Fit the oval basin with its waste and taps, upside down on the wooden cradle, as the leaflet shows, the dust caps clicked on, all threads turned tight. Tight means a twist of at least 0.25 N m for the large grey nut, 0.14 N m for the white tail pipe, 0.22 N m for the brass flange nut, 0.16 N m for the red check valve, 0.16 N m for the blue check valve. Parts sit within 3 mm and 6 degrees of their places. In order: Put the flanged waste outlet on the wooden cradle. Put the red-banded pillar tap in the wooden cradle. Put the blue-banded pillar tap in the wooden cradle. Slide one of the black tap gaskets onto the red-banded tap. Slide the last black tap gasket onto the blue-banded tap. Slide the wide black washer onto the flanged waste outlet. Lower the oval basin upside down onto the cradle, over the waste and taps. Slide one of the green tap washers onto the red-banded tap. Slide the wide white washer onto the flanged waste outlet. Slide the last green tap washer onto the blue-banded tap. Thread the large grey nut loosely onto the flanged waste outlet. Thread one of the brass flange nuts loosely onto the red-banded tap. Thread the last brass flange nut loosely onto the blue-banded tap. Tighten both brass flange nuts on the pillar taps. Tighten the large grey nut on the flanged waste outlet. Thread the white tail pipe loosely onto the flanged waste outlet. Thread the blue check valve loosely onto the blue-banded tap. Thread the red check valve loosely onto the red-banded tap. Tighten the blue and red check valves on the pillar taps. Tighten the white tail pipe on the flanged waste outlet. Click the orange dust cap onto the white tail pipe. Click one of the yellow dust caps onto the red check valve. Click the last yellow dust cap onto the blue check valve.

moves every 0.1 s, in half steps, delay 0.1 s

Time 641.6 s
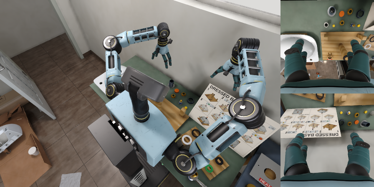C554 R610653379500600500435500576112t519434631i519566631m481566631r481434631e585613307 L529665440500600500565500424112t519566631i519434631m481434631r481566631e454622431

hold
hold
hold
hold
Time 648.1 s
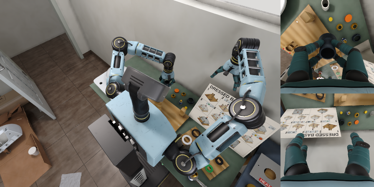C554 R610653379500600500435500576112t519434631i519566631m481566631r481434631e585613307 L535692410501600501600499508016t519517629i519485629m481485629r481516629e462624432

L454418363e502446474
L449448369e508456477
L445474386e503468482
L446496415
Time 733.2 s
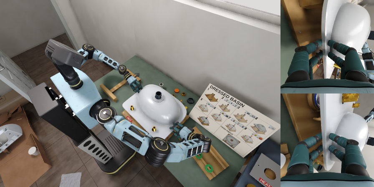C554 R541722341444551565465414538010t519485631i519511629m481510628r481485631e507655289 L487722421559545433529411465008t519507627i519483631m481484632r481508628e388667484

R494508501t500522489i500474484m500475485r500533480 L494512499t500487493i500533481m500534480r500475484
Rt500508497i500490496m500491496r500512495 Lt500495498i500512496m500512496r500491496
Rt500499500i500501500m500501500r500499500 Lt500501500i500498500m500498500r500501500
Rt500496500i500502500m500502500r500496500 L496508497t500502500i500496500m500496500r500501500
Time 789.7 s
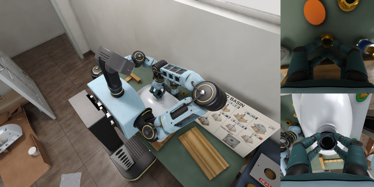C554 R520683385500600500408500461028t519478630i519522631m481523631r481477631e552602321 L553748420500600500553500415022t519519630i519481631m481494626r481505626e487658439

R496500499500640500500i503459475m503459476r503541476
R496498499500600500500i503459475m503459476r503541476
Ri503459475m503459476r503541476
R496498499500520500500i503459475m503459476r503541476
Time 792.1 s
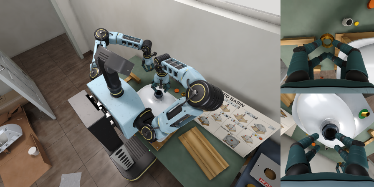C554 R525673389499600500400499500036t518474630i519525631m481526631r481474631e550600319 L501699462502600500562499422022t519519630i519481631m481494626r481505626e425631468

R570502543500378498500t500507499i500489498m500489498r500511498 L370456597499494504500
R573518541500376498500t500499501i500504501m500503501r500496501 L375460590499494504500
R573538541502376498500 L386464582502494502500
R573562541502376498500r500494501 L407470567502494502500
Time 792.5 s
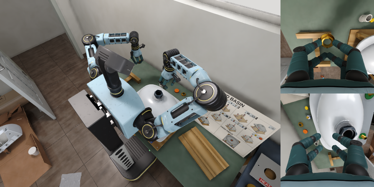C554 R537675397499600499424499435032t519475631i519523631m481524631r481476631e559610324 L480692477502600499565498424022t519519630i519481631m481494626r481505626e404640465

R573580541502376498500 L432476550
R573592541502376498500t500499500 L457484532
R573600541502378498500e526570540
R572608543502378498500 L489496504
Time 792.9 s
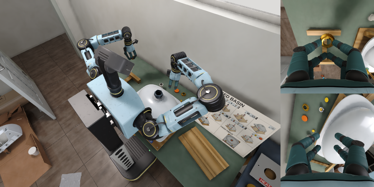C554 R549689404499600499485499401037t519474631i519526631m481526631r481474631e565622330 L471689485501600500566499425022t519519630i519481631m481494626r481505626e398644463

R571618541502376498500
R570624543502376498500 L496498497500500502500
R571626541502376498500
R571626541504376499500
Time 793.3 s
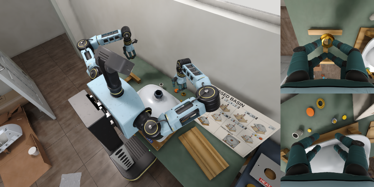C554 R561709412499600498553499415037t519473631i519526631m481526631r481474631e567636338 L471689485500600500566500425022t519519630i519481631m481494626r481505626e398644463

R571626541504378499500
R565618538504384499500 L501498496
R558606533504398499500
R546584527504418499500
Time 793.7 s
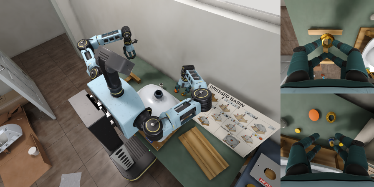C554 R573728419499600499594501466037t519473631i519526631m481526631r481474631e566650346 L471689485500600500566500425022t519519630i519481631m481494626r481505626e398644463

R533560519505440497500
R523538512503460496500
R511522506
R504510501502490498500
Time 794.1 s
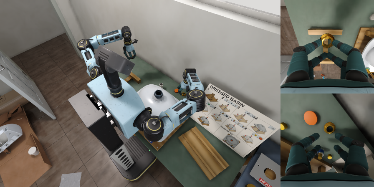C554 R578737421500600499600500493037t519473631i519526631m481526631r481474631e563657350 L471689485500600500566500425022t519519630i519481631m481494626r481505626e398644463

R500504500
R500500498
hold
Lt500482493m500513493r500487493
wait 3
R501498496 L501496496
R501498494
hold
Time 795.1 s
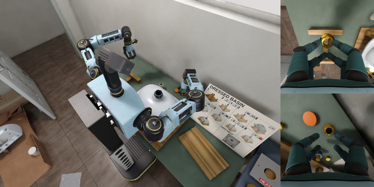C554 R578737422500600500600500495037t519473631i519526631m481526631r481474631e563657350 L471689485500600500566500425022t519519630i519481631m481494626r481505626e398644463

hold
L501498496
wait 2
R505514497500502500500
R509530497500504500500
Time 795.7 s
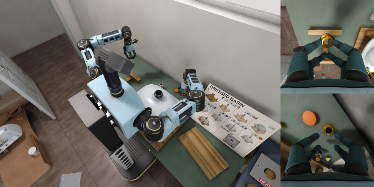C554 R578737421500600500600500495037t519473631i519526631m481526631r481474631e563658350 L471689485500600500566500425022t519519630i519481631m481494626r481505626e398644463

R507544497
R505548497
R503542496
R500532498t500505500i500495500m500495500r500505500
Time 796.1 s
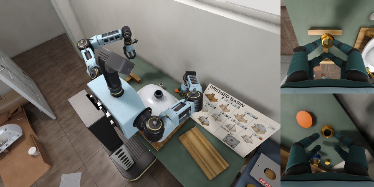C554 R579744421500600500600500493037t519473631i519526631m481526631r481474631e561662352 L471689485500600500566500425022t519519630i519481631m481494626r481505626e398644463

hold
Rt500505500i500495500m500495500r500505500
Rt500505500i500495500m500495500r500505500
R499500496t500505500i500499500m500495500r500505500
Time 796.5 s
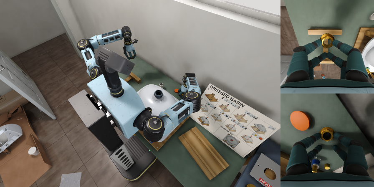C554 R579747422500600500600500493029t519478631i519523631m481522631r481479631e560664353 L471689484500600500566500425022t519519630i519481631m481494626r481505626e398644463

Rt500505499i500492498m500493498r500507498
Rt500516494i500475490m500478491r500522490
Rt500524488i500462479m500467481r500533480
Ri500464480m500473483r500527483
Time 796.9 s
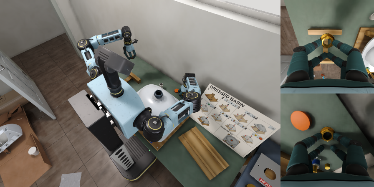C554 R579747422500600500600500493023t519481631i519520631m481507627r481493627e561664352 L471689484500600500566500425022t519519630i519481631m481494626r481505626e398644463

Rt500523490i500466483m500482490r500518490
Rt500521491i500468484m500484491r500516491
Rt500520492i500468485m500485492r500516492
Ri500469485m500485492r500515492
Rt500519493i500470486m500486493r500514493
Rt500518493i500471487m500487493r500513493
R500490498t500517494i500473488m500488494r500512494
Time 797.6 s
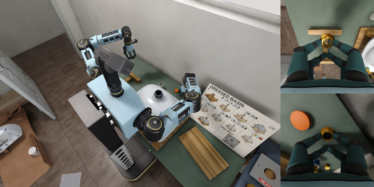C554 R579747421500600500600500493022t519481630i519520631m481506627r481495626e561664352 L471689484500600500566500425022t519519630i519481631m481494626r481505626e398644463

R500468498i500474489m500489495r500511495
R500438498t500516494i500475489m500490495r500510495e511460494
R499410496i500475490m500491495r500509495
R499386496t500514495i500476491m500492496r500508496
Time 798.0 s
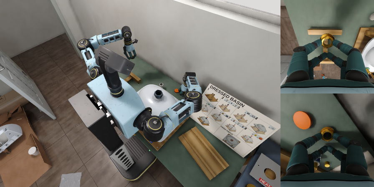C554 R579742422500600500600500493022t519481630i519520631m481506627r481495627e563658351 L471689485500600500566500425022t519519630i519481631m481494626r481505626e398644463

R499368496i500477491r500507496
R498356498m500493496
R498352498t500513496i500478492m500493497r500506497
R499352496m500494497
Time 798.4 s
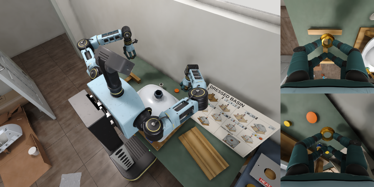C554 R579720422501600501600499493023t519481630i519520631m481506627r481494627e565646347 L471689484500600500566500425022t519519630i519481631m481494626r481505626e398644463

R499354496i500479492
R498366498t500513496
R498384498t500512496i500480492m500495497r500505498
R498414498i500481493m500496498r500504498
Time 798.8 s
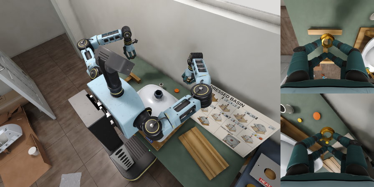C554 R579697422500600501600500493023t519481631i519520631m481506627r481494627e564637346 L471689484500600500566500425022t519519630i519481631m481494626r481505626e398644463

R499450496t500511496
Rr500503498
R501494496i500482493
Ri500481493r500504498
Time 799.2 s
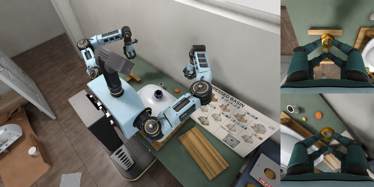C554 R579689421500600500600500493023t519481631i519520631m481507627r481494627e563635346 L471689485500600500566500425022t519519630i519481631m481494626r481505626e398644463

hold
Rt500512496i500479492m500494498r500506498 B499500500
B493498501
B481494502
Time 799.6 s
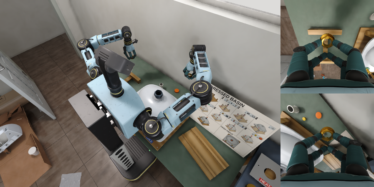C554 R579689421500600500600500493023t519481631i519520631m481506627r481494627e562635345 L471689484500600500566500425022t519519630i519481631m481494626r481505626e397644462

B467489502
Ri500481493m500496498r500504498 B456485503
B448483504
Rt500510497i500482493m500497498r500503498 B443482505
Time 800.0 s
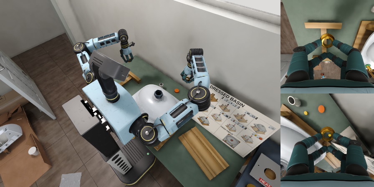C554 R570688408500600500600500494023t519481631i519520631m481507628r481494627e553634330 L461689470500600500567500426022t519519630i519481631m481494626r481505626e386644446

B443481504
Rr500503499 B447482504
Ri500483494 B454485504
Rt500511497i500482494 B463488503
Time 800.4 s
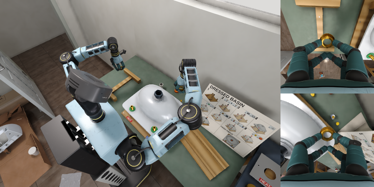C554 R556688388500600500600500495023t519481631i519520631m481507627r481494627e540635311 L446689449500600500568500427022t519519630i519481631m481494626r481505626e373644425

Rr500504498 B475492502
B489497501
Rt500510497i500483494m500497499r500503499
Ri500484494m500498499r500501499
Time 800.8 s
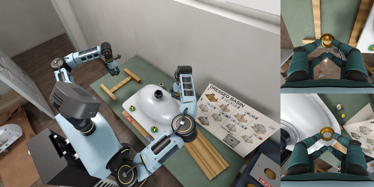C554 R550688381500600500600500496023t519481631i519520631m481507627r481494627e537635306 L441689441500600500568500427022t519519630i519481631m481494626r481505626e369644418

Rt500509497m500499499
Ri500485495m500499500
Rr500501500
Ri500484494m500498499r500502499
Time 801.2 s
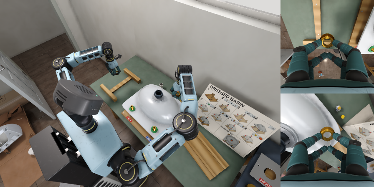C554 R551689382500600500600500496023t519481631i519520631m481507628r481493627e537634306 L441689442500600500568500427022t519519630i519481631m481494626r481505626e369644418

hold
hold
hold
hold
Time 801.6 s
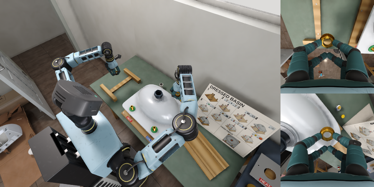C554 R551689382500600500600500496023t519481631i519520631m481507627r481494627e537635306 L441689442500600500568500427022t519519630i519481631m481494626r481505626e369644418

hold
R489492482500482500500 L508500485500482500500
R477484466500460500500t500510497i500483494m500497499r500503499 L519502470500462500500
R460478443500432500500 L532504452500436500500
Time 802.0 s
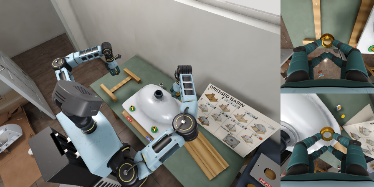C554 R550688381500600500600500501023t519481631i519520631m481507627r481494627e538634303 L442689441500600499572500431022t519519630i519481631m481494626r481505626e369643419

R447476425500412500500 L542506438500416500500
R435482411500394502500 L550508425500398500500
R428490404500382502500 L557510418500386500500e545464513
R424500399498374502500 L560510414500378498500
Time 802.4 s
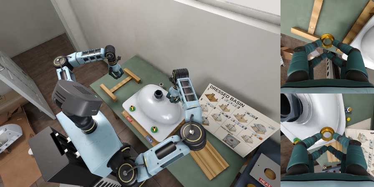C554 R541685369501600501587499549023t519481631i519520631m481507627r481494627e543632290 L449691431500600500596500472022t519519630i519481631m481494626r481505626e374640421

R423512397498372502500i500484494m500498499r500501499e520508420 L560510414500376498500
R423530397498372502500t500509497e518516424 L560510412500376498500
R424548399498376502500m500499499e515524429 L560510412500376500500
R434566413498392502500m500498499 L560510412498374500500
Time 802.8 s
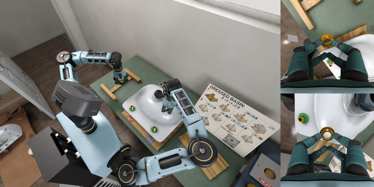C554 R529688353501600501532499595023t519481631i519520631m481507627r481493627e547634276 L459692417500600501591500542022t519519630i519481631m481494626r481505626e384633422

R446576429498414502500t500511497i500483494m500497499r500503499 L562510412498374498500
R465568454498442502500t500512496i500482493m500496498r500504498 L562510412498374498500
R478554472498466502500m500495498r500505498 L562510412498376498500e591454490
R490532486m500496498 L560512414498378498500t500483494i500532483e594452482
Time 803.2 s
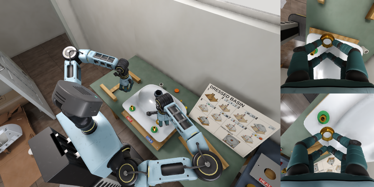C554 R521700342501600501485499599023t519481631i519520631m481507627r481494627e548640270 L469694402500600501540500592022t519519630i519481631m481494626r481505626e399626422

R495518493r500504499 L557512416498380498500
R497508495m500497499r500503499 L550520425498392498500
R496504497 L542528438498410498500
Rt500511497i500483494 L529532458498440500500
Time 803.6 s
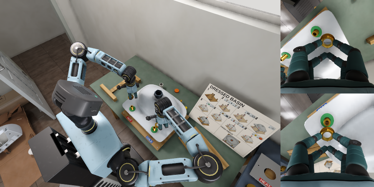C554 R520703341500600500481500598023t519481631i519520631m481507627r481494627e548641270 L479697389500600501475499597022t519520631i519481631m481494626r481505626e414619418

Rt500510497m500497499 L515532478498466500500i500530484m500512493r500488493
Ri500484494m500498499r500502499 L505524491
L501516496
Ri500485495r500501500 L498508498
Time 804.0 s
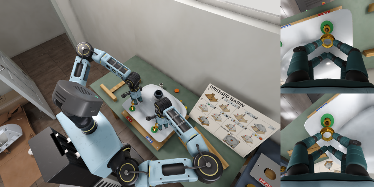C554 R520703341500600500481500598023t519481631i519520631m481507627r481494627e548641270 L482702385499600500456500590022t519520631i519481630m481494626r481505626e418620417

Rt500509497m500499499 L498504500500500498500
L498500500
hold
hold
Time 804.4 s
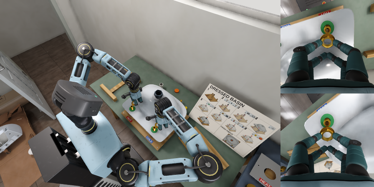C554 R520703341500600500481500598023t519480631i519520631m481508627r481493627e548641270 L482703385500600500456500590022t519520631i519481630m481494626r481505626e418620417

R498498500500498500500
Rt500510497i500484494m500497499r500503499
L496500501
R498500498500500500500
hold
